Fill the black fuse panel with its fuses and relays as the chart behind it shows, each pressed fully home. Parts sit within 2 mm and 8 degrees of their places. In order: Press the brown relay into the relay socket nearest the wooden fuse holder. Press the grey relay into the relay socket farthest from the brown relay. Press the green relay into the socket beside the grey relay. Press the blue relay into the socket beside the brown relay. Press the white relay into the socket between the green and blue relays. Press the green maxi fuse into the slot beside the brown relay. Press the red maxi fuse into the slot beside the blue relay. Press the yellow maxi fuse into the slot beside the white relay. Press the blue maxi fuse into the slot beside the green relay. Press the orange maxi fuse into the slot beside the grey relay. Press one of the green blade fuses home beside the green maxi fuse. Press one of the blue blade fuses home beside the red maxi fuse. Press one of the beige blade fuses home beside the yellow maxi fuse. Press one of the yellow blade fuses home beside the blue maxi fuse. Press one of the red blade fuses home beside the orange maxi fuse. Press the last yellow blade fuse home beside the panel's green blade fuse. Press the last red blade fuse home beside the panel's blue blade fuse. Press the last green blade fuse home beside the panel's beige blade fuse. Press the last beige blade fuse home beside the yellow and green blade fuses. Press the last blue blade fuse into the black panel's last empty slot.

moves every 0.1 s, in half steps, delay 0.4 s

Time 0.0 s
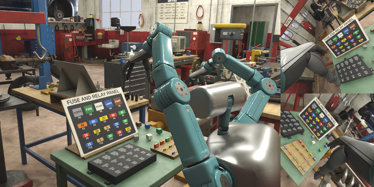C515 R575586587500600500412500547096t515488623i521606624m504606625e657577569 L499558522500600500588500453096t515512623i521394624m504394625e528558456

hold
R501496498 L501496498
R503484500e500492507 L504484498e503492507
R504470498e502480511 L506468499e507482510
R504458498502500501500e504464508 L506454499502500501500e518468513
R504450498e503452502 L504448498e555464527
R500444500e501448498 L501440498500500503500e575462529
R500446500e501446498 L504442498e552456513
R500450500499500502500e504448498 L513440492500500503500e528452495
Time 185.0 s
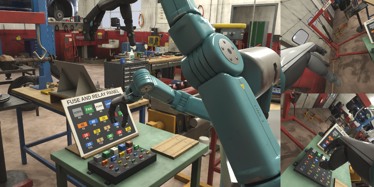C515 R481592499495600506428492568040t515519624i524574626m507574625e549579524 L482512423491600502598510481096t515512623i521394624m504394625e536521379

R577470499502446506500e596504537
R584490498502440506500
R586500497500438507500
R586502497500438507500
R582502498500440507500
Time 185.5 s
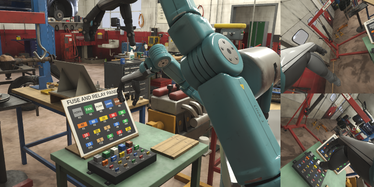C515 R492574498490599506412488546040t515519624i524574626m507574625e560566528 L482512423491600502598510481096t515512623i521394624m504394625e536521378

R577500499499444506500
R560500499498458504500
R537500499498472504500
R517500499498484501500
hold
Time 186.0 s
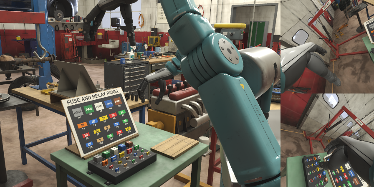C515 R516573497481598499402481490040t515519624i524574626m507574625e595575534 L482512423491600502598510481096t515512623i521394624m504394625e536521378

hold
hold
hold
hold
hold
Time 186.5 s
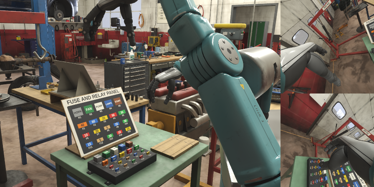C515 R521573497480598495405479476040t515519624i524574626m507574625e602576533 L482512423491600502598510481096t515512623i521394624m504394625e536521378

hold
hold
hold
hold
hold
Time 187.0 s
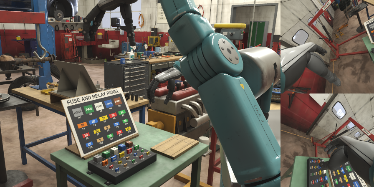C515 R521573497480598495405479477040t515519624i524574626m507574625e602576533 L482512423491600502598510481096t515512623i521394624m504394625e536521378

hold
hold
hold
hold
hold
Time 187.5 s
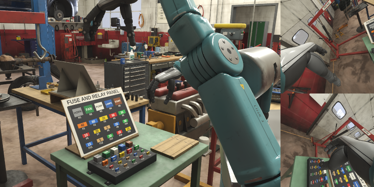C515 R521573497480598495405480477040t515519624i524574626m507574625e602576533 L482512423491600502598510481096t515512623i521394624m504394625e536521378

done
